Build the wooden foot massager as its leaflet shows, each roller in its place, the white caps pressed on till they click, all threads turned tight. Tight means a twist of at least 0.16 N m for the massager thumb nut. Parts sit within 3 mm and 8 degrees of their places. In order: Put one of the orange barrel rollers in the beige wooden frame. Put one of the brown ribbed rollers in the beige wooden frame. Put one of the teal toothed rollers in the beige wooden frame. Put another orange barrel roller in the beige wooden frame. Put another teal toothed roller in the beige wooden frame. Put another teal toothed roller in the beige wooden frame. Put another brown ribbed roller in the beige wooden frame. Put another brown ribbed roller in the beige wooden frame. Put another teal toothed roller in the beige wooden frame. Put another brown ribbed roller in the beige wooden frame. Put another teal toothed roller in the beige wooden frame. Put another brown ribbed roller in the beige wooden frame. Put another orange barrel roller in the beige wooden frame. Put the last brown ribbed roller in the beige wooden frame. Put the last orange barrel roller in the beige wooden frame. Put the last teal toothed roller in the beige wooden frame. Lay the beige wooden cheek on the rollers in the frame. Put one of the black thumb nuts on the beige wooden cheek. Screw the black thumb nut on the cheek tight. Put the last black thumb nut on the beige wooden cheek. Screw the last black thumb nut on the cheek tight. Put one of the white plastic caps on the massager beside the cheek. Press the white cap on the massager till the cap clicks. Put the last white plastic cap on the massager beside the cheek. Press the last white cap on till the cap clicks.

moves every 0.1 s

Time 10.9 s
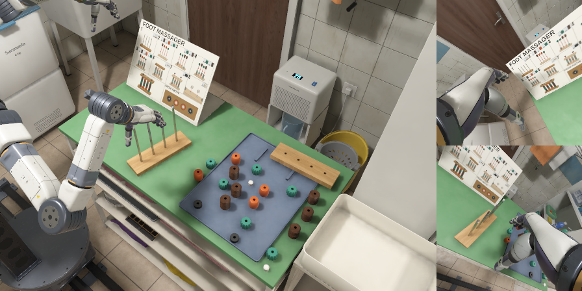C549 R441726461500600500562500579096t515488623i521606624m504606625r487607622l472604602e396733390 L391708586500600500438500421096t515512623i521394624m504394625r487393622l472396602e301692586

hold
B500499500
B500495501
B500489501
B500483502
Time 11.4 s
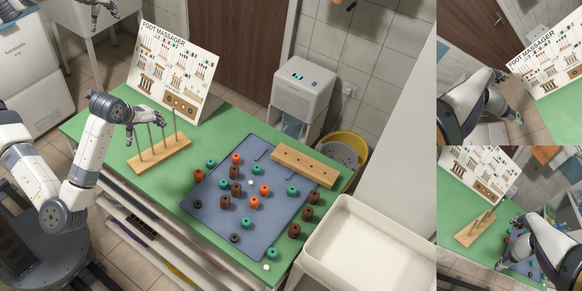C549 R442726460500600500561500579096t515488623i521606624m504606625r487607622l472604602e398733389 L392708585500600500439500421096t515512623i521394624m504394625r487393622l472396602e302692585

B500478502
B500473503
B500468504
B500463504
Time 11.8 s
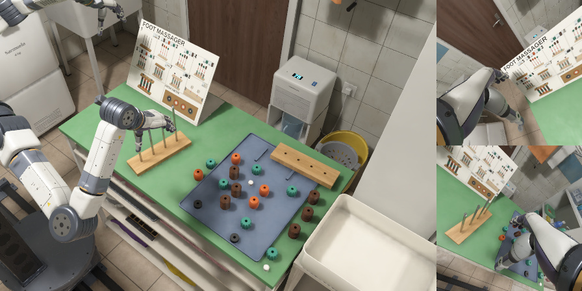C549 R451726455500600500561500579096t515488623i521606624m504606625r487607622l472604602e407733383 L399708579500600500439500421096t515512623i521394624m504394625r487393622l472396602e310692578

B500458505
B500453505
B499449506
B499445506
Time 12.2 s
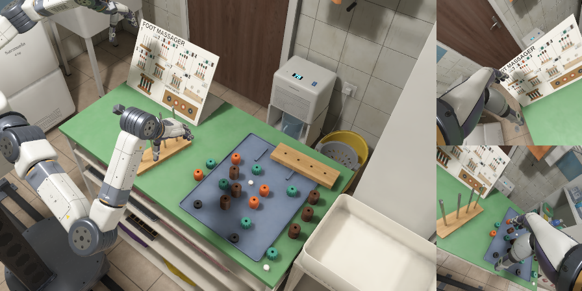C549 R466726446500600500560500580096t515488623i521606624m504606625r487607622l472604602e423733374 L413708569500600500440500420096t515512623i521394624m504394625r487393622l472396602e323692567

B499441507
B499439507
B498435507
B497432508
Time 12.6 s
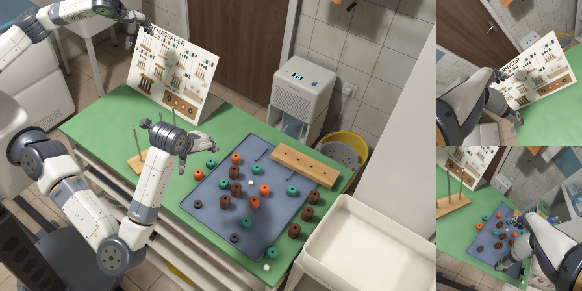C549 R486726434500600500558500581096t515488623i521606624m504606625r487607622l472604602e444733361 L430708556500600500442500419096t515512623i521394624m504394625r487393622l472396602e340692552

B497428508
B497427508
B496424508
B496423509
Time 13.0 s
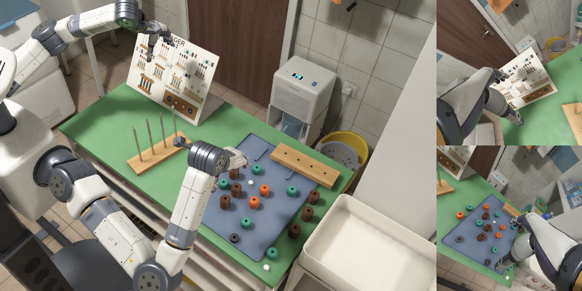C549 R510726419500600500556500583096t515488623i521606624m504606625r487607622l472604602e469733345 L451708540500600500444500417096t515512623i521394624m504394625r487393622l472396602e361692534

B495422509
B494422509
B494421509
B494421509
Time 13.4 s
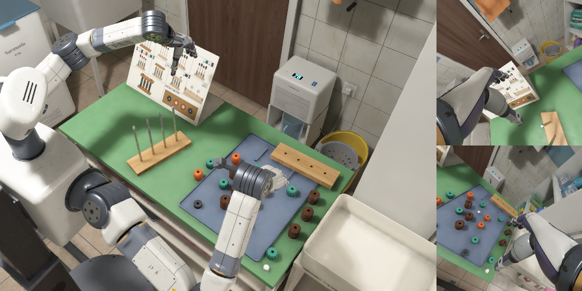C549 R535726403500600500554500584096t515488623i521606624m504606625r487607622l472604602e497733328 L473708522500600500446500416096t515512623i521394624m504394625r487393622l472396602e384692514

B493421509
B493422509
B493424509
B492427508
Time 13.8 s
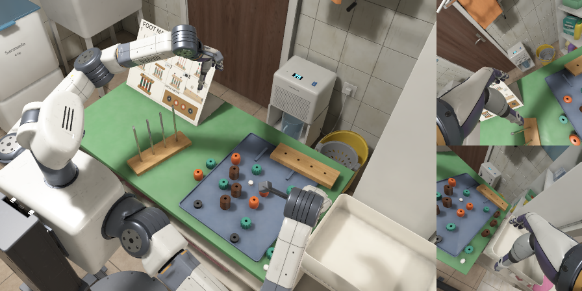C549 R561726387500600500552500586096t515488623i521606624m504606625r487607622l472604602e524733311 L496708505500600500448500414096t515512623i521394624m504394625r487393622l472396602e407692495

B491428508
B491430508
B492434508
B492437507
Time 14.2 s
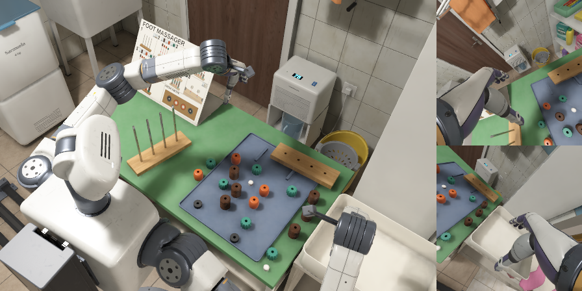C549 R584726372500600500550500587096t515488623i521606624m504606625r487607622l472604602e549733296 L516708489500600500450500413096t515512623i521394624m504394625r487393622l472396602e427692476

B492440507
B492443507
B492447506
B492451505
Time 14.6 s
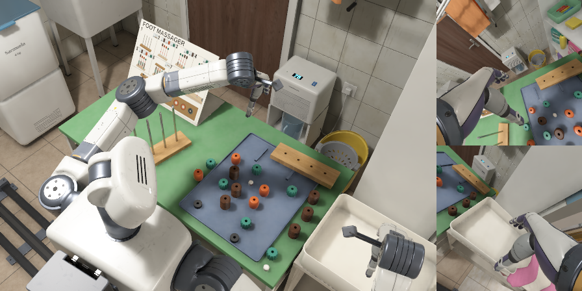C549 R603726361500600500548500588096t515488623i521606624m504606625r487607622l472604602e569733284 L533708476500600500452500412096t515512623i521394624m504394625r487393622l472396602e444692462

B493455505
B494461505
B494466504
B495471503
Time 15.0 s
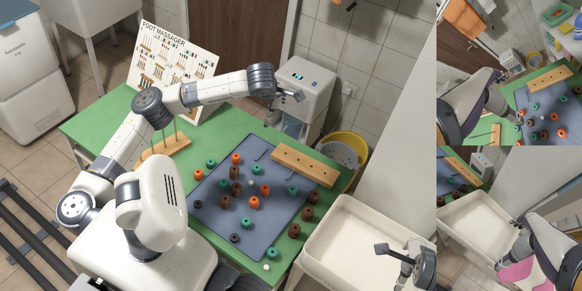C549 R616726353500600500547500588096t515488623i521606624m504606625r487607622l472604602e583733275 L545708467500600500453500412096t515512623i521394624m504394625r487393622l472396602e456692451

B496475503
B497481502
B497486502
B498491501
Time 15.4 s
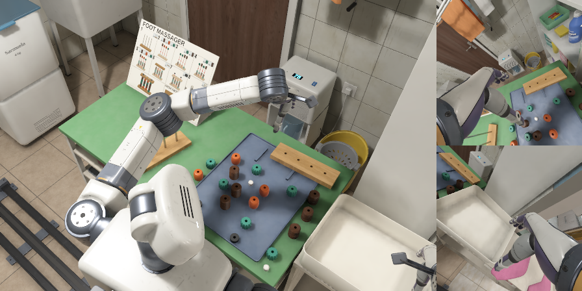C549 R623726348500600500546500589096t515488623i521606624m504606625r487607622l472604602e591733271 L551708462500600500454500411096t515512623i521394624m504394625r487393622l472396602e462692446

hold
hold
hold
hold
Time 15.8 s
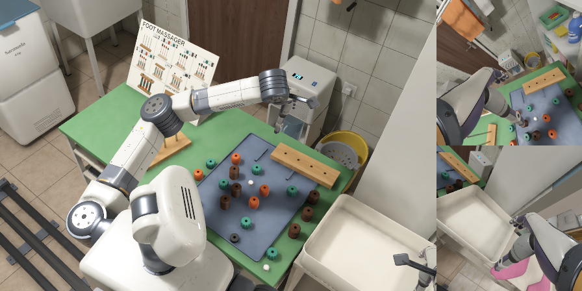C549 R623726348500600500546500589096t515488623i521606624m504606625r487607622l472604602e591733270 L551708462500600500454500411096t515512623i521394624m504394625r487393622l472396602e462692445

hold
hold
hold
Lr500502501
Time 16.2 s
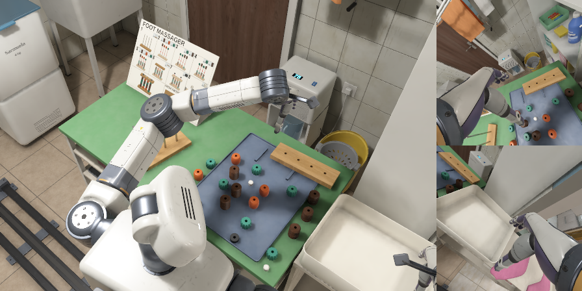C549 R623726348500600500546500589096t515488623i521606624m504606625r487607622l472604602e591733270 L551708461500600500454500411096t515512623i521394624m504394625r487393622l472396602e462692445

Li501500500m501500500r500525500l501510505
Li502500500m502500500r501555484l504540505
Lr502560458l507562484
Li502500500r502539446l506553457
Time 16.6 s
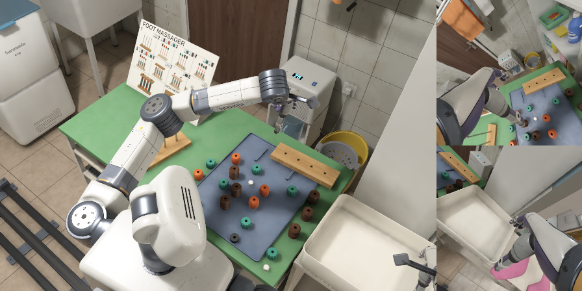C549 R623726348500600500546500589096t515488623i521606624m504606625r487607622l472604602e591733270 L551708461500600500454500411096t515512623i523394624m506394625r489454595l477449599e462692445

Lr501514461l503526456
Lr501502483l500503472
Ll500499490
L499501500t500494501i500509501m500507500r500500498
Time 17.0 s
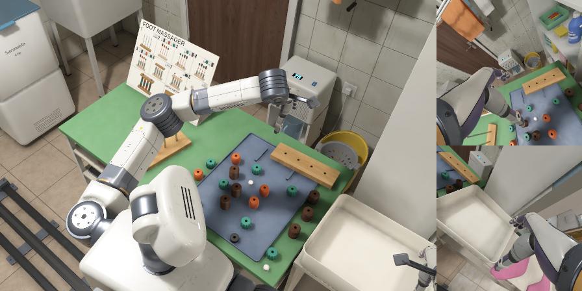C549 R623726348500600500546500589096t515488623i521606624m504606625r487607622l472604602e591733270 L551708461500600500454500411096t515512623i524395624m506394625r490460567l478461561e462692445

L493507500499500499500t500488501i500515501m500512500l501500498
L484514501498501497500t500487501i500514500m500512500
L473525503497501495500t500487500i500511500m500512500
L464532505496502493500t500488500i500512500m500512500
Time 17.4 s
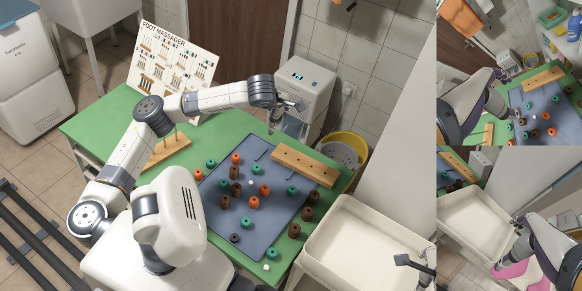C549 R623726348500600500546500589096t515488623i521606624m504606625r487607622l472604602e591733270 L544714462505600498453500412071t515496624i524412625m506409625r490460566l479461560e456697450

L457539505495502492500t500487500i500506500m500512500
L455541504495503492500t500494500i500505500m500506500
L455542503495503492500t500496500i500503500m500505500e438538510
L455542504495502492500t500501500i500501500m500501500
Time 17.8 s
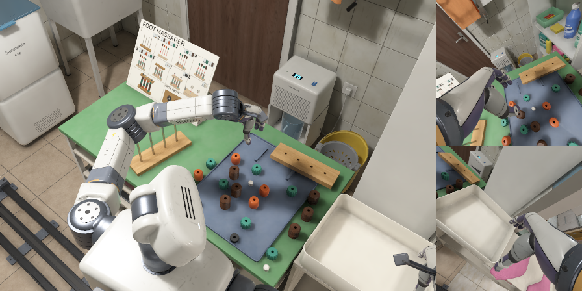C549 R623726348500600500546500589096t515488623i521606624m504606625r487607622l472604602e591733270 L527730463516598491450501414053t515488624i524420625m506419625r490460566l479461560e433713456

L455541504494502492500t500490499i500505500m500506499r500499499l500500499
L455541504494502492500t500499500i500501500m500501500r500499500l501500500
L455541504494503492500t500488499i499507499m500506499r500500499l500500499
L455542504495503492500t500503500i500499500m500499500r500500501l500500501
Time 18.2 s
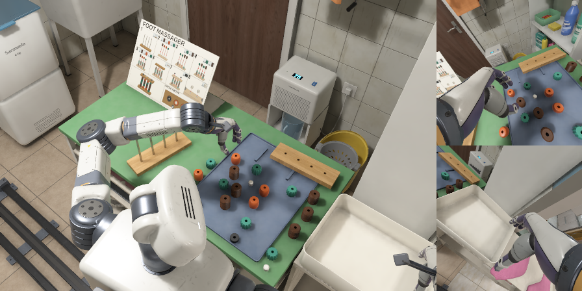C549 R623726348500600500546500589096t515488623i521606624m504606625r487607622l472604602e591733270 L510747464526595483447500415042t515481624i523424625m506423625r490460565l479461559e407726453

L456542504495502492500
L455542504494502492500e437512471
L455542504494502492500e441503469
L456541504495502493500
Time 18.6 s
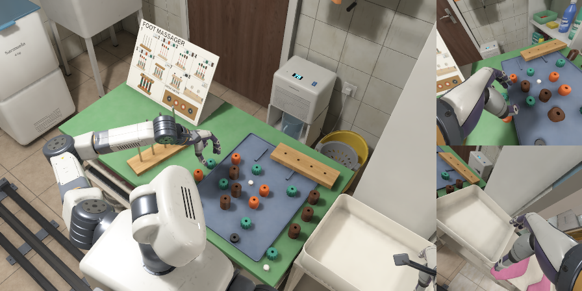C549 R623726348500600500546500589096t515488623i521606624m504606625r487607622l472604602e591733270 L493763465536590476445500417049t515485624i524421625m506421625r490460566l478461560e383732442

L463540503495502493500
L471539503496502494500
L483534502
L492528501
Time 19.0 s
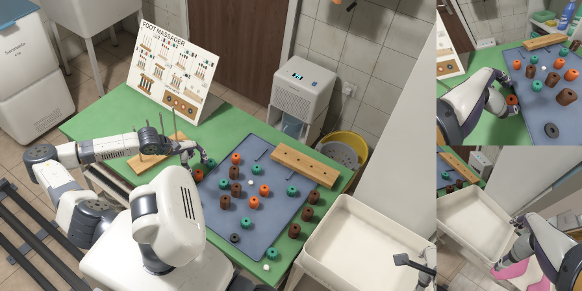C549 R623726348500600500546500589096t515488623i521606624m504606625r487607622l472604602e591733270 L483777466541587472443500418049t515485624i524421625m506421625r490460566l478461560e370732432

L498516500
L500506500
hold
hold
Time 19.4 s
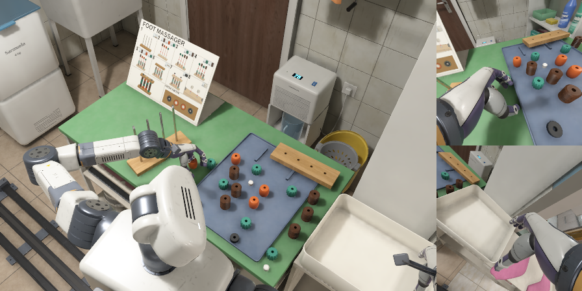C549 R623726348500600500546500589096t515488623i521606624m504606625r487607622l472604602e591733270 L482780466541587472443500418049t515485624i524421625m506421625r490460566l478461560e370733432

L499495505500498500500
L496491511500497500500
L492490519500495500500
L489495523500494500500
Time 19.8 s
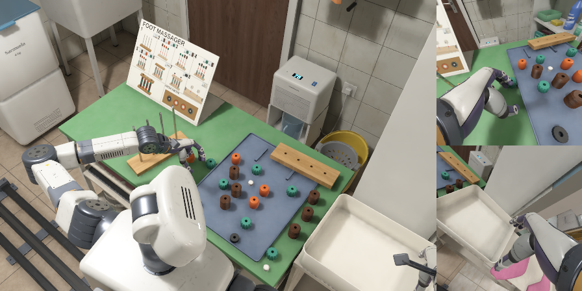C549 R623726348500600500546500589096t515488623i521606624m504606625r487607622l472604602e591733270 L480777471542587474447500415049t515485624i524421625m506421625r490460566l478461560e370732432

L491504520500495500500
L494511513500497500500
L498510505
hold
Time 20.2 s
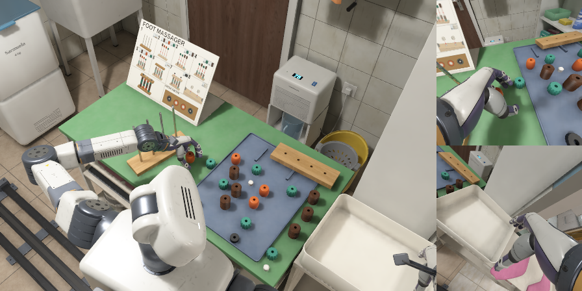C549 R623726348500600500546500589096t515488623i521606624m504606625r487607622l472604602e591733270 L478780475543587475450500413049t515485624i524421625m506421625r490460566l478461560e369732432

hold
L500500500
hold
L500499501500498500500
L499497502500495500500
L498495504500491500500
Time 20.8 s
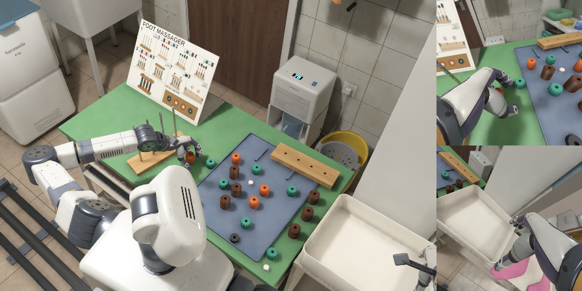C549 R623726348500600500546500589096t515488623i521606624m504606625r487607622l472604602e591733270 L478779476544587476453500412049t515485624i524421625m506421625r490460566l478461560e369732431

L496494506500486500500
L495493508500483500500
L495493509500481500500
L495495510500481501500
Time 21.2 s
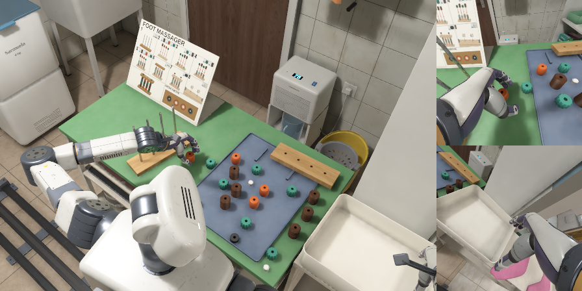C549 R623726348500600500546500589096t515488623i521606624m504606625r487607622l472604602e591733270 L477777479548587486472500404049t515485624i524421625m506421625r490460566l478461560e369732431

L495497511500481500500
L494500512500480500500
L495503512500481500500e507506504
L495507510500484500500
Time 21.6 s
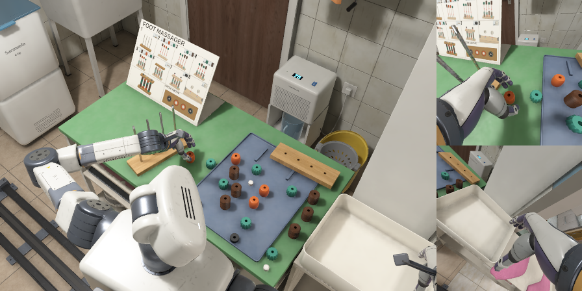C549 R623726348500600500546500589096t515488623i521606624m504606625r487607622l472604602e591733270 L474776484550587499498500400049t515485624i524421625m506421625r490460566l478461560e371735432

L497511507500489500500
L498511504500493500500
hold
hold
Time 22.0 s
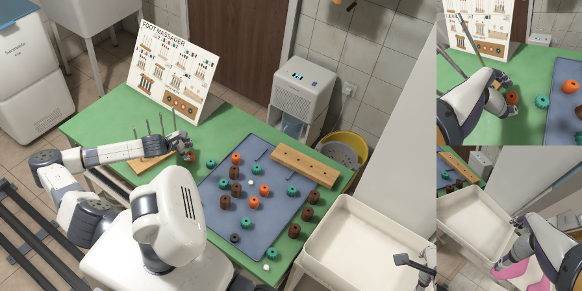C549 R623726348500600500546500589096t515488623i521606624m504606625r487607622l472604602e591733270 L473780486550586505510500400049t515485624i524421625m506421625r490460566l478461560e372737432

hold
L501507500t500495500i500505500m500504500
L501515500
L500517500t500495500i500505500m500504500
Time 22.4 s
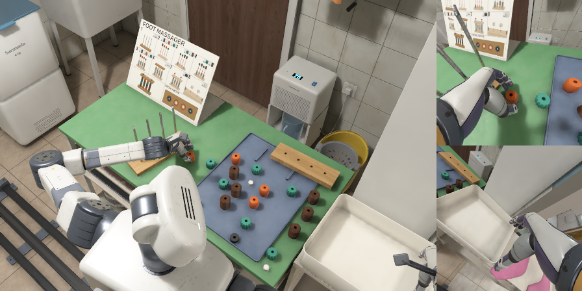C549 R623726348500600500546500589096t515488623i521606624m504606625r487607622l472604602e591733270 L474783486550587504509500400042t515482624i524425625m506424625r490460566l478461560e373738432

L500513500t500496500i500505500m500504500
L500507500t500497500i500505500m500504500
Lt500497500i500505500m501504500
Lt500497500i500505500m501504500
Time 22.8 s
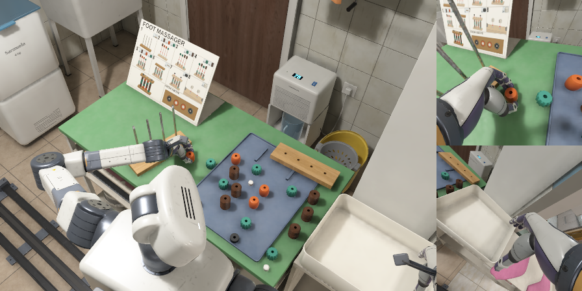C549 R623726348500600500546500589096t515488623i521606624m504606625r487607622l472604602e591733270 L474786486550587505509500400033t515478624i524431625m506429625r490460566l478461560e373740432

Lt500497500i500505500m500504500
Lt500497500i500505500m500504500
Lt500501500i500501500m500499500
Lt500495499i499502499m500501499r500500499l500500499
L500498500t500489498i499505499m500503499r500500497l501500497
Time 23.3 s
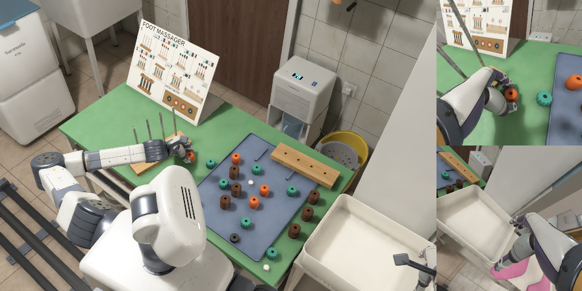C549 R623726348500600500546500589096t515488623i521606624m504606625r487607622l472604602e591733270 L474786486550587504509500400030t515477624i524434625m506431625r490460566l478461560e373739432

L500490500t501485497i499507498m500506498
L500478500t501487497r500500497
L499464498500503501500t501487497i499508498m499508498r500500497l501500497
L499454494500506501500
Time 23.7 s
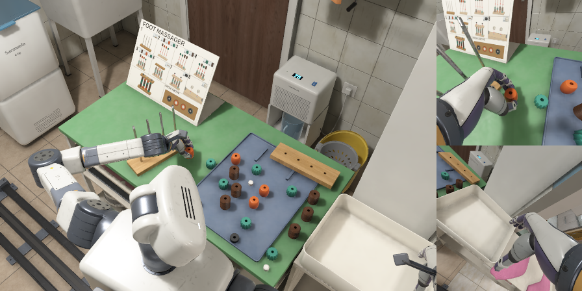C549 R623726348500600500546500589096t515488623i521606624m504606625r487607622l472604602e591733270 L473776485550587503507500400027t515475624i524435625m506431625r490460562l479461556e372737432

L498447489500511500500r500500497
L498445484500515500500m500507498r500500497l500500498
L497443482500518500500
L498442481500519500500r500499497l500499498
